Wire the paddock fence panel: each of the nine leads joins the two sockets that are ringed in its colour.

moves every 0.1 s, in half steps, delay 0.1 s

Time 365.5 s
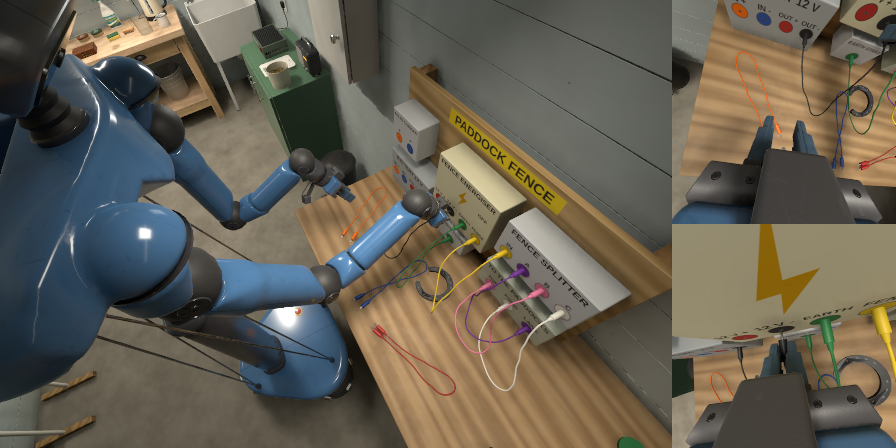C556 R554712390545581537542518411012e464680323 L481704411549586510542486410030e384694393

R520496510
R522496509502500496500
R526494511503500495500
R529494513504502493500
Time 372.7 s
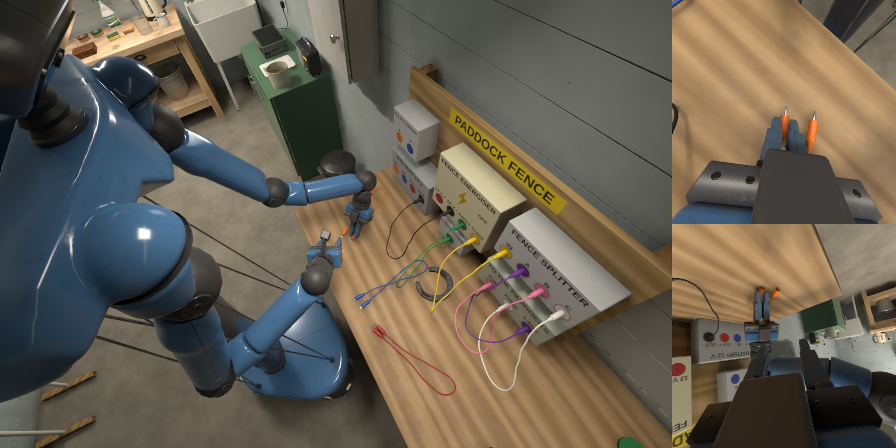C556 R464712373508557582400501509043e399688273 L479755401472587459417500555011e421682404

L499470502491488504500
L499454502486472506500
L496446503480454508500
L495446502477436506500
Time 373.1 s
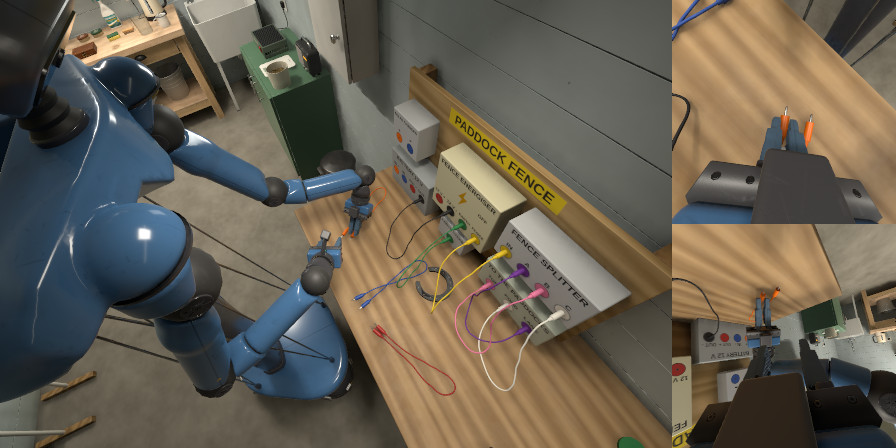C556 R464712373508557582400501509043e399688273 L479749402475583451411500546011e419683406

L493450501476426503500
L493442501469426500500
L495428502457432496500
L496402503447446489500
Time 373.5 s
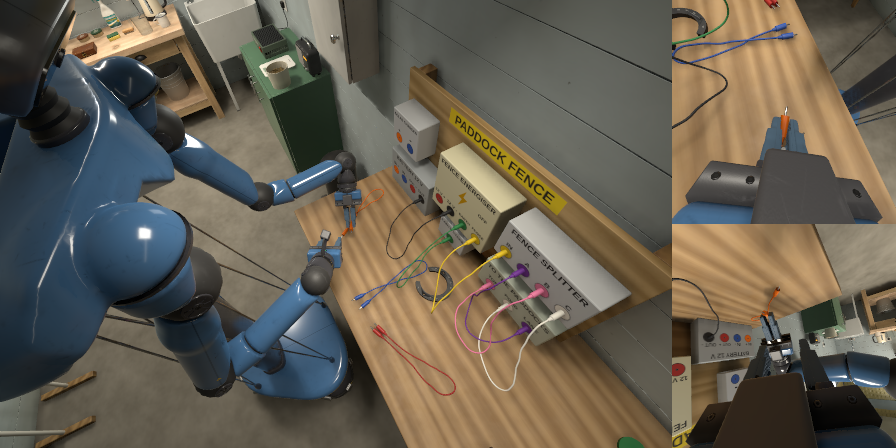C556 R464712373508557582400501509043e400688273 L478737402505571430400502496011e404689406

L495376504440460481500
L493354505435472474500
L491340509432480470500
L490332511431482467500
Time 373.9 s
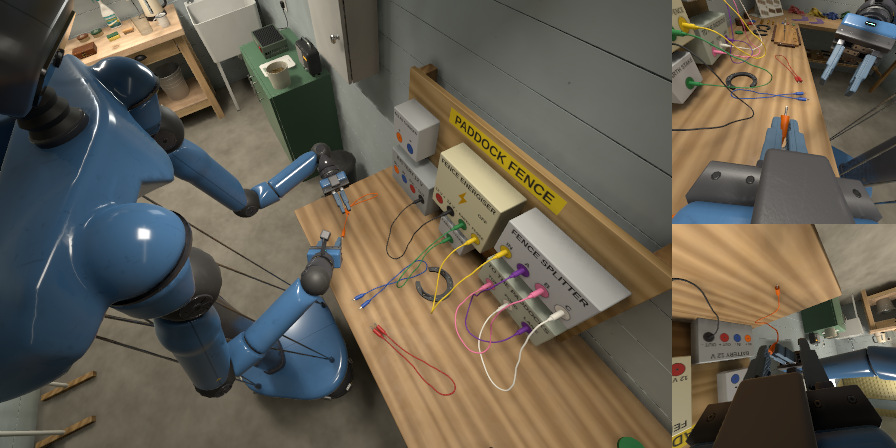C556 R464712373508557582400501509043e399688273 L476711403537534414408505462011e392692404

R500500500 L488330510430484465500
R500508500 L487330512432484466500
R500518500503502499500 L488332514438484468500
R499536502504502500500 L488338514449488476500
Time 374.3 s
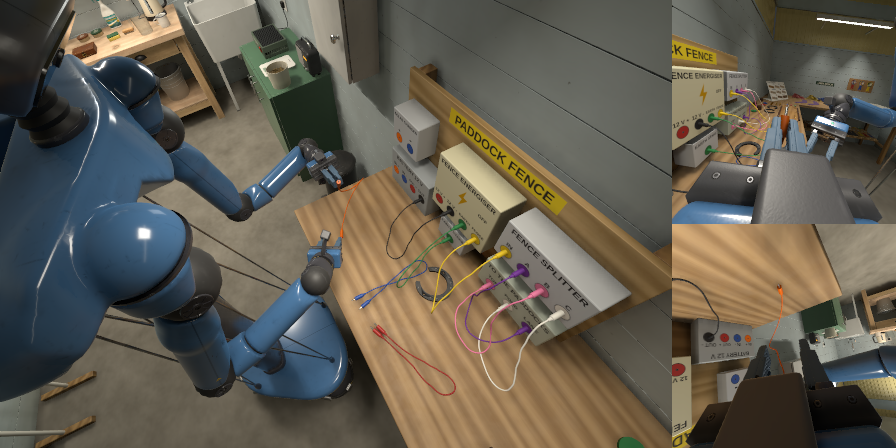C556 R464713373508557582400501509043e400688273 L474675406550480416415505448011e387693400

R500552504503502499500 L488348514463494484500
R500568509502502501500 L492358512479496489500
R500578513499502502500 L496368507
R502580519 L499386502496500498500
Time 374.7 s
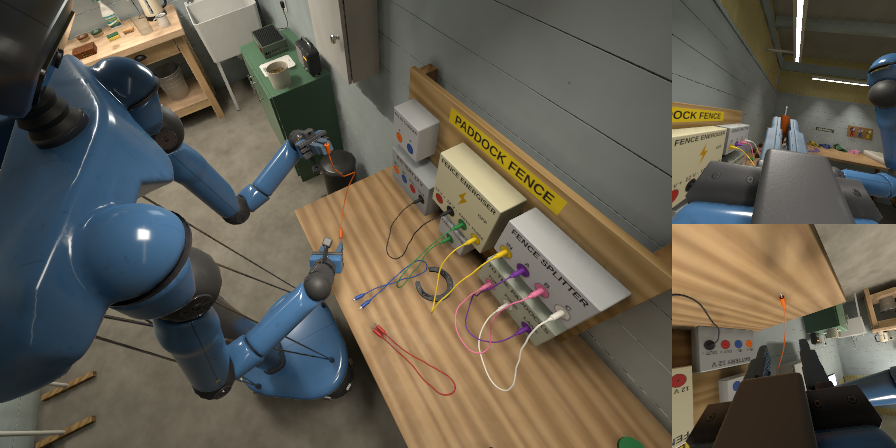C556 R464724374509555583401501510043e400687272 L471642408550452428418501442011e386693399

R503576526497498501500 L500402500
R502566528496498503500 L500422500
R501554525497498501500 L500442500
R501538521498498499500 L498460499
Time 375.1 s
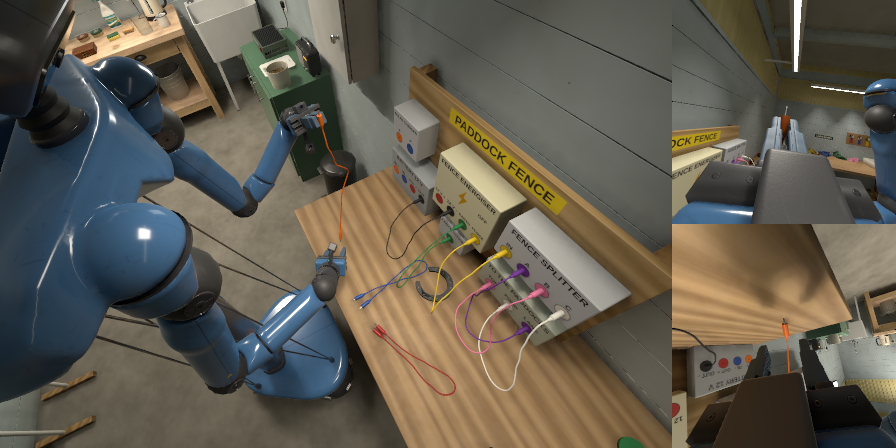C556 R464742381508557582400499509043e407690276 L471619408550451429418500443011e393691406

R502522514498498499500 L498474499
R499510506 L500486500
L500496500
hold
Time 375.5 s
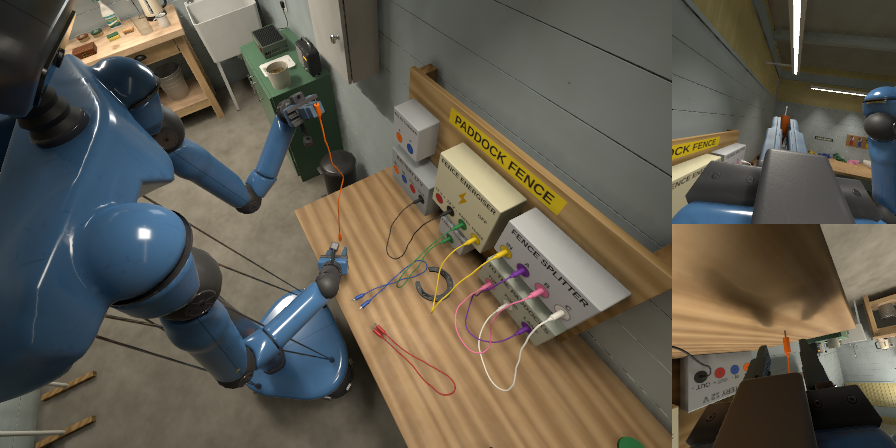C556 R465747383507557582400500508043e409691278 L471614408550451429418500442011e395691407

hold
hold
hold
R503502508499500502500
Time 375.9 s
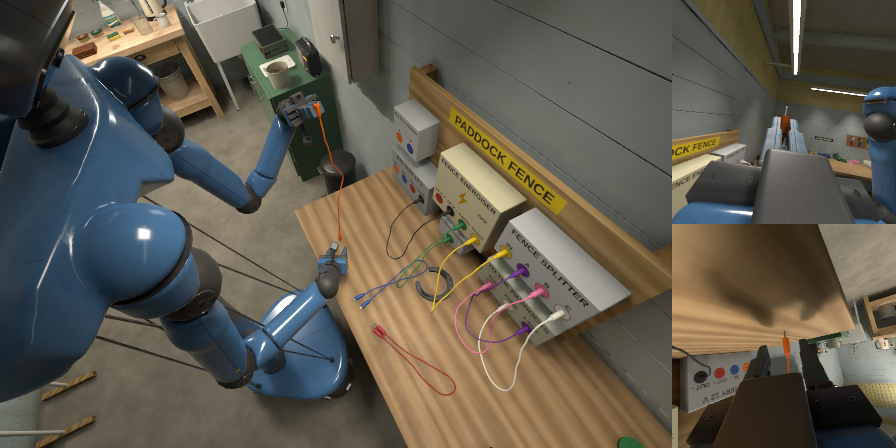C556 R464747383507557582400500508043e409691278 L471614408550451429418500442011e395691407

R503506520495500504500
R503510533493500505500
R505510543491500504500
R504508549491498504500
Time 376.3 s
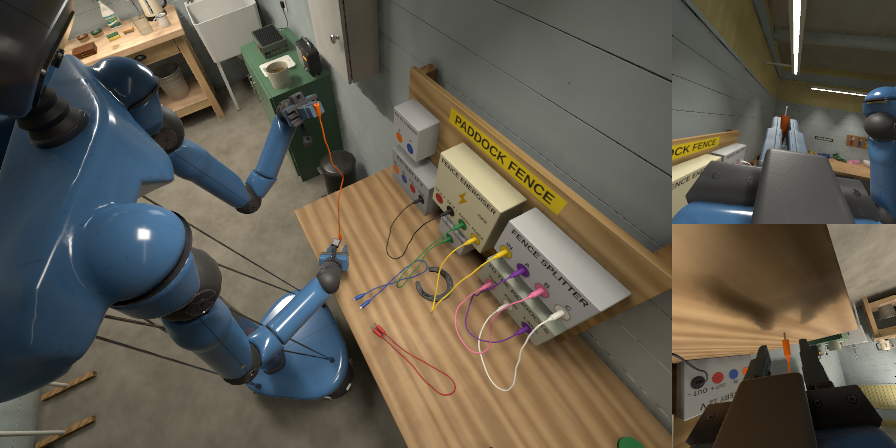C556 R465748387506560580400498509043e413692281 L471614408550451429418500442011e395691407

R502506548491498504500
R502504537
R501502525497500501460
R499500511497500501460
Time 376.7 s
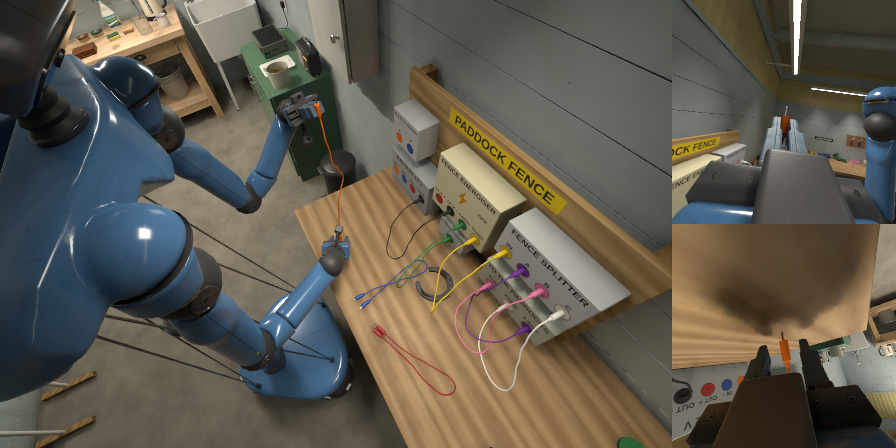C556 R466750397503564576400496508043e420693288 L471614408550451429418500442011e395691407

R501498503500500500460
hold
R500500500500500500463
hold
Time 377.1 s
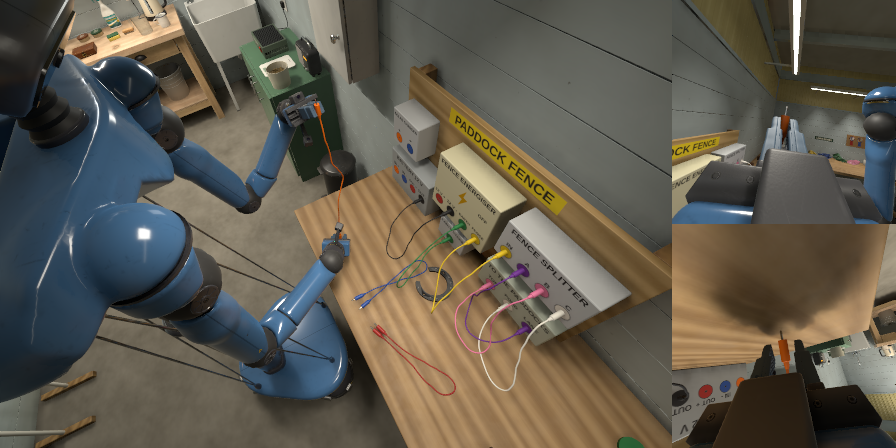C556 R466750399503565576400495508023e421693289 L471614408550451429418500442011e395691407

hold
hold
R500498500 L501500498
R502486496501498494500 L511512496501498507500
R505472494502492487500 L523528494505496516500
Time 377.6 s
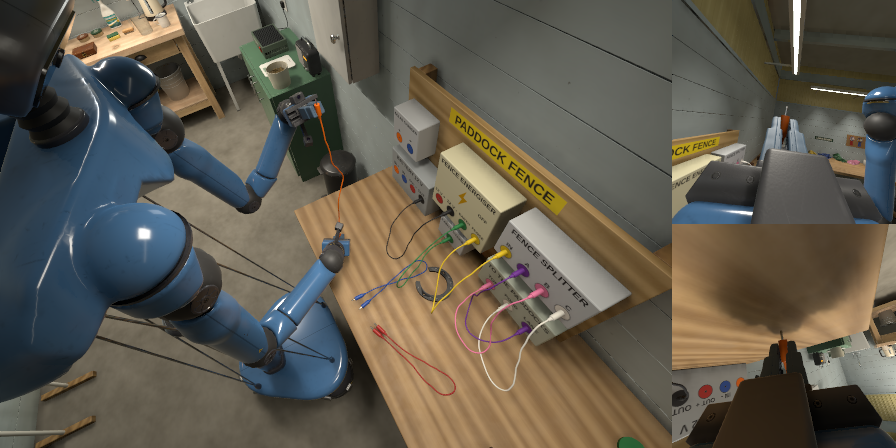C556 R466749399503565576400496508012e421693289 L471614408550451429418500442011e395691407

R511456492501484476500 L538550488510494525500
R513444491498476463500 L553572484513492536500
R520434488494468450500 L564600488518488549500
R526428484490462441500 L569622492519482559500
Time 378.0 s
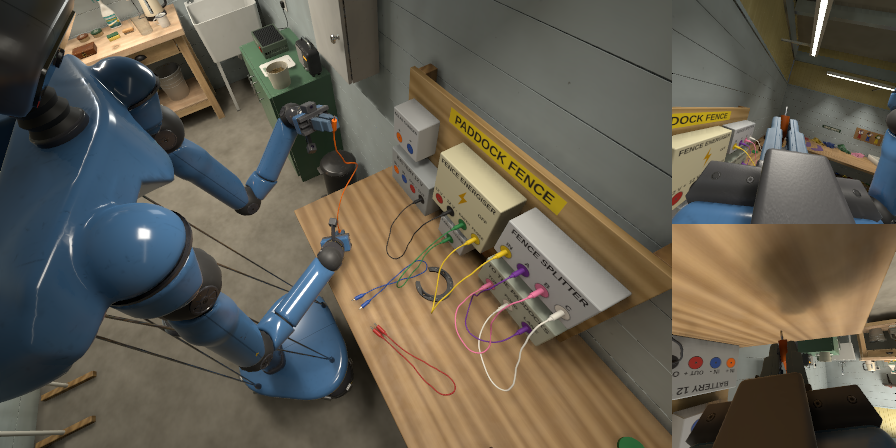C556 R468739397507564576402518493012e419693287 L481628406563470429423487438011e394691406

R532432485483456435500 L564636501518478565500
R536440487478454433500 L554646512519474568500
R540446487475454434500 L539650524521470569500
R546450490472456436500 L525650535521466569500
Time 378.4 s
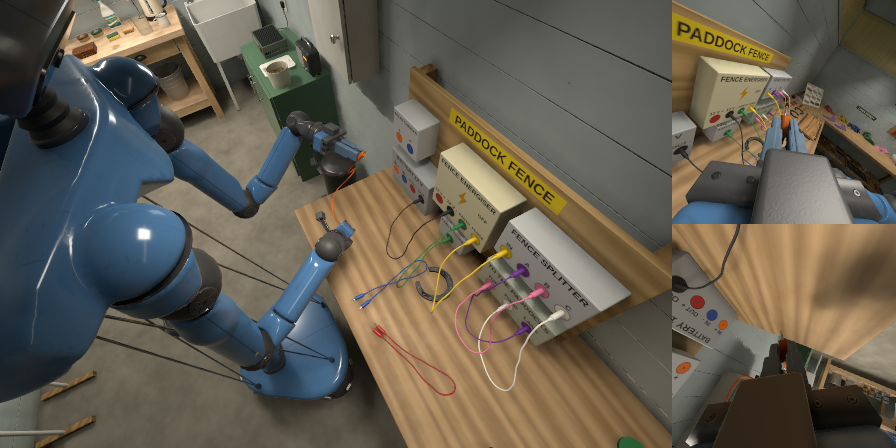C556 R476725393515569571430558459012e419693287 L494658407579514440448464423011e393692403

R549456491466456438500 L508644547521460569500
R551460492464454439500 L493636557520456566500
R555466494459452443500 L480624566521454560500
R557472498455452448500 L472612573523452552500
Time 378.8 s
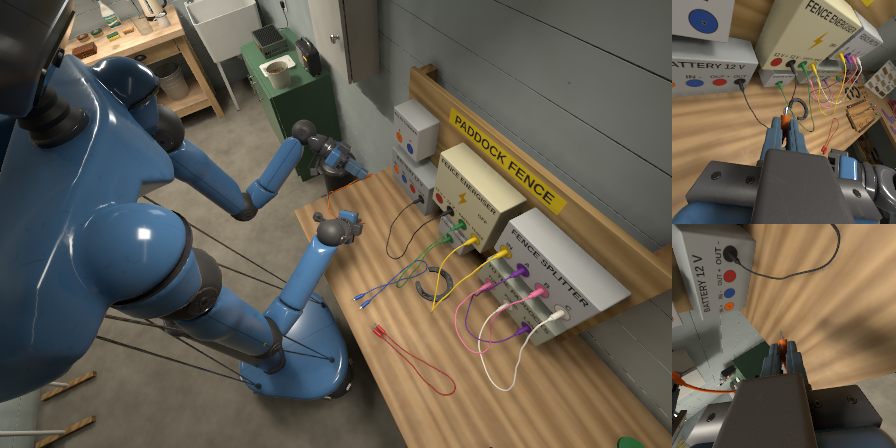C556 R487715391526576560480565426012e424694294 L495689417573561469494460408011e392692400

R556478504452454453500 L473596576523454543500
R556484513451456459500 L480584575520460535500
R557492529457462469500 L496576574515470523500
R555502546467470477500 L513572572511480514500
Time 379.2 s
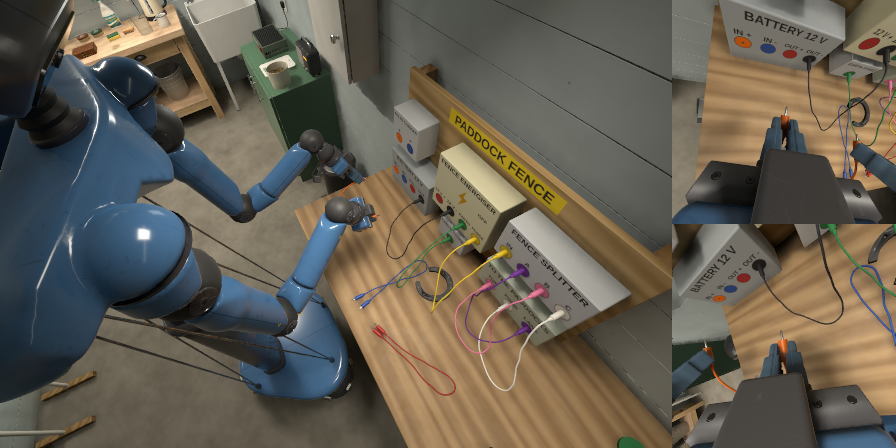C556 R499711393535584542527534410012e433692307 L490710433556583501533478408011e392692399

R555514564480478483500 L532572570507488508500
R554522579488486489500 L544572567503494504500
R551528584496494494500 L550568561500496500500
R549530585 L549560554498498499500
